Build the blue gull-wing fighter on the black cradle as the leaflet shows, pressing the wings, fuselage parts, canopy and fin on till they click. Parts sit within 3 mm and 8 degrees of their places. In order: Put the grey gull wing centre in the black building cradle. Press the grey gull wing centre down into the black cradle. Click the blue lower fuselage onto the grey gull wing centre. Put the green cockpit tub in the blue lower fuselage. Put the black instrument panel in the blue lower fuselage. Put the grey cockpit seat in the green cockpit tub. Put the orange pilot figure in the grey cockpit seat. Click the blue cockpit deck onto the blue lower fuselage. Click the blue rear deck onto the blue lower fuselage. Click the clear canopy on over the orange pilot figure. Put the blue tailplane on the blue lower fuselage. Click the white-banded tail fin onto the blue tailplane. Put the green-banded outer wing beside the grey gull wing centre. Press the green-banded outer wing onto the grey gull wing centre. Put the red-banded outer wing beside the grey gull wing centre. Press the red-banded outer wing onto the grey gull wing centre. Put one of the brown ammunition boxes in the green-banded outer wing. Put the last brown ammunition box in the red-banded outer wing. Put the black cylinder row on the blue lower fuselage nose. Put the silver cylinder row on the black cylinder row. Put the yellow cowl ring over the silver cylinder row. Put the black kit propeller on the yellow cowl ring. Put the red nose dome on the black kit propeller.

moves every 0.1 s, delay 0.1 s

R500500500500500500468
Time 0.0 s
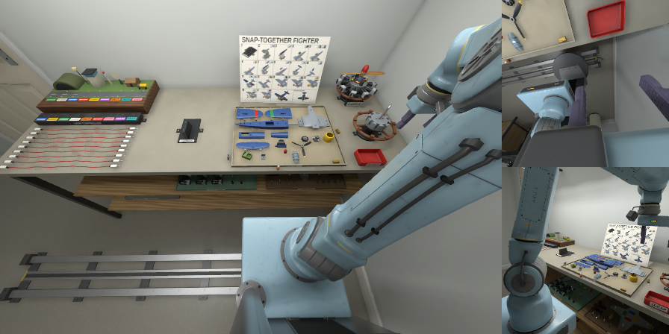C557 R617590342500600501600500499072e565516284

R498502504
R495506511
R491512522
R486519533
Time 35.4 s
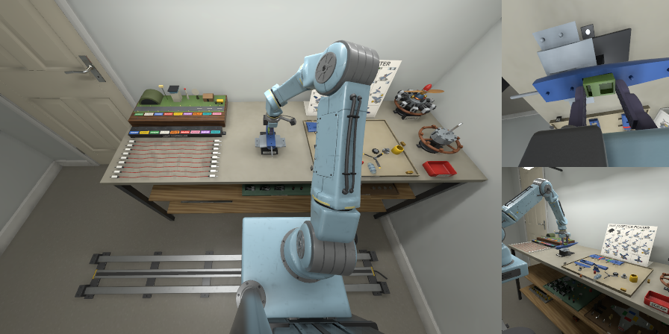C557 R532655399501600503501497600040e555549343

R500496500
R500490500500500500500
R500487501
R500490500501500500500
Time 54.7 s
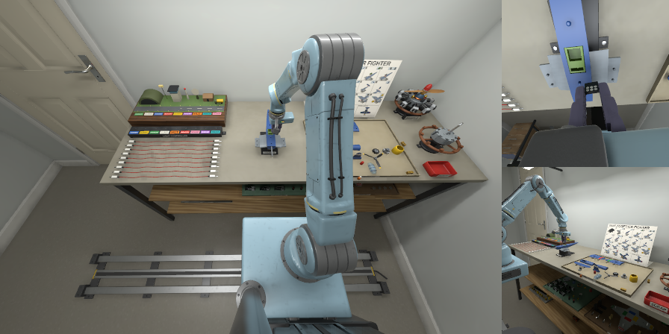C557 R532650398500600501600500503019e540544337

R490508508500507500500
R495506504
R498503502
hold
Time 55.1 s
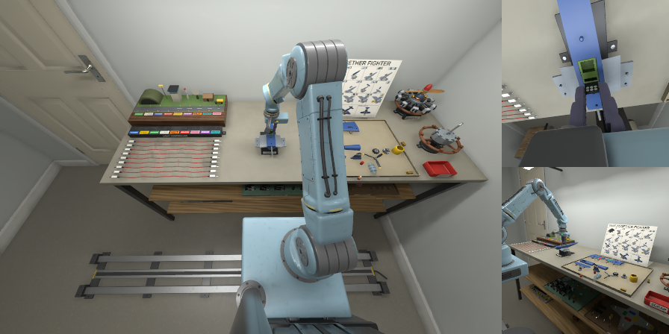C557 R529652400500600501600500499019e538547339

hold
hold
R501504500
R501507500
R500509500
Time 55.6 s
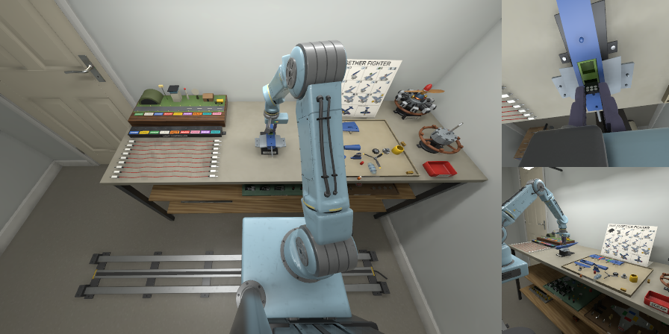C557 R530653400500600501600500499019e538548340

R500508500
R500508500
R500510500
hold
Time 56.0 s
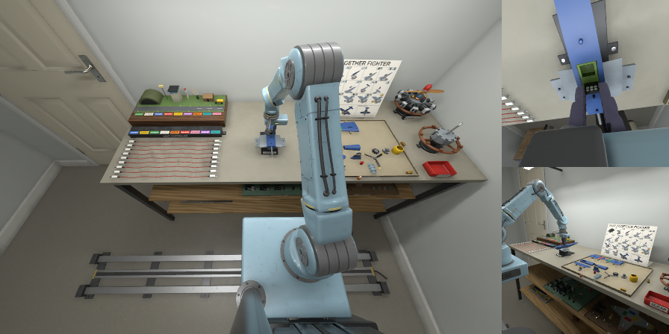C557 R530654400501600501600499499019e537549341

hold
R500504500
R500497500500500501500
R500490500
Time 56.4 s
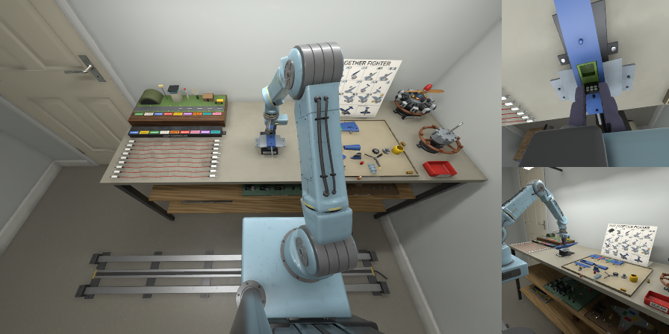C557 R530654400500600501600500499019e537548340

R501486500
R500493500
R499503500
R499505500500500501500
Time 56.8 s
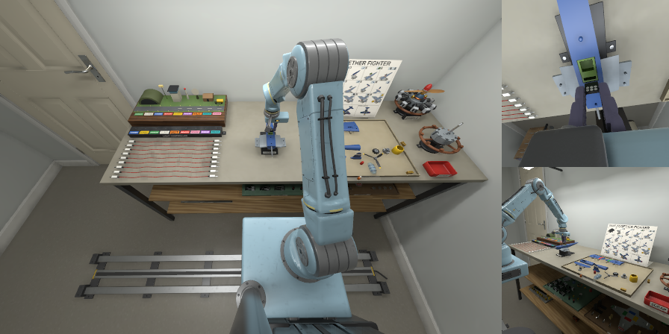C557 R530652400500600501600500499019e538547339

hold
hold
hold
R500504500
R500508500
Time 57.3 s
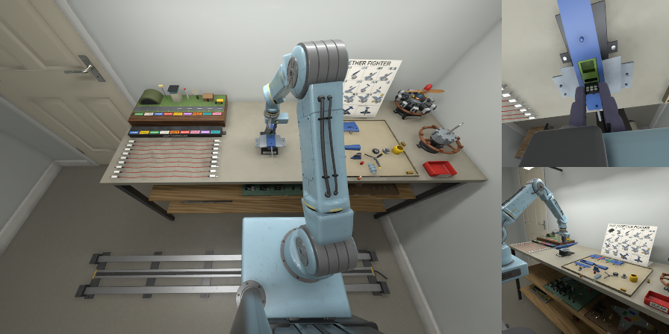C557 R530652400499600501600501499019e538547339

R500509500
R500508500
R500507500
R500506500
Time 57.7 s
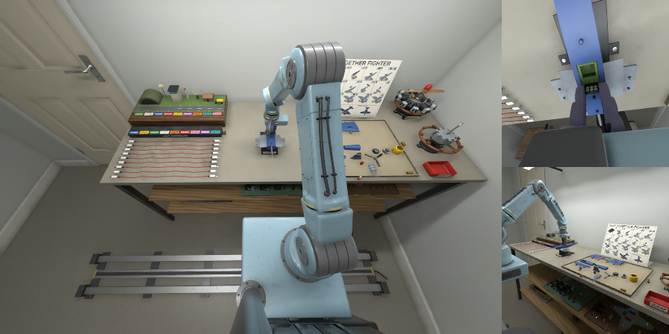C557 R530656400499600501600501499019e538549341

R500503500
hold
hold
R499501500
R498501500500500500510
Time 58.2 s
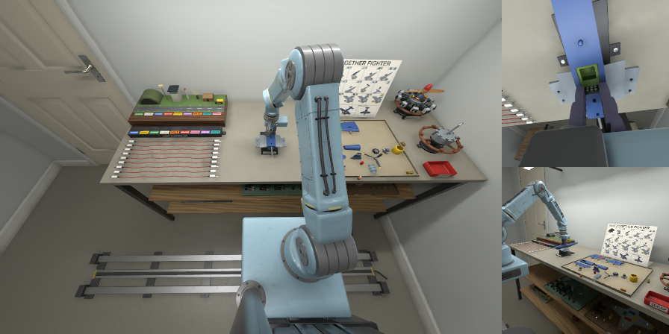C557 R530657400499600501600501499019e538549341

R498501500500500500506
hold
hold
hold
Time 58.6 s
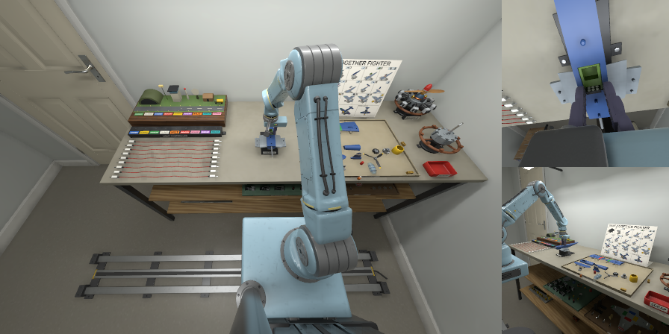C557 R529657400500600501600500499025e537549341

hold
R500493500
R501485500
R505476498
R513475495
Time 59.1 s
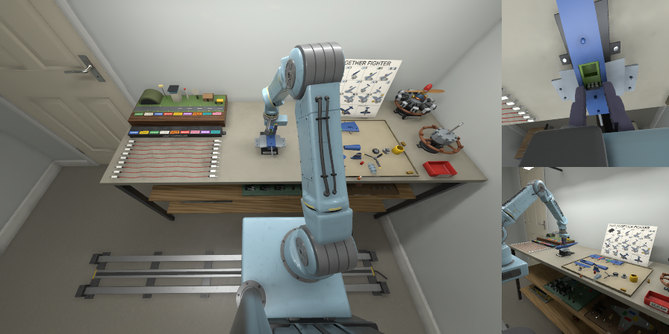C557 R529652400499600501600501499025e538546339

R528486488
R542499482
R550508480499500500500
R550512480
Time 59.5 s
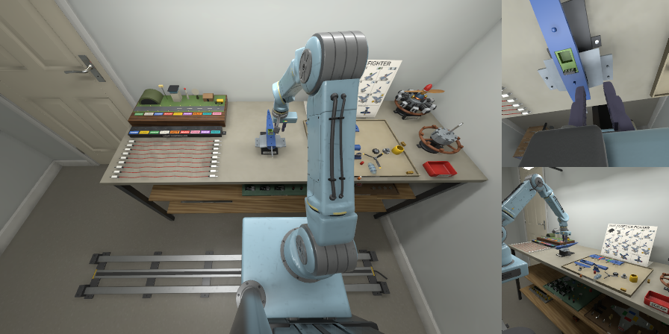C557 R543648393499600501600501499025e547541334

R550513479
R550512478
R550512479
R550513479
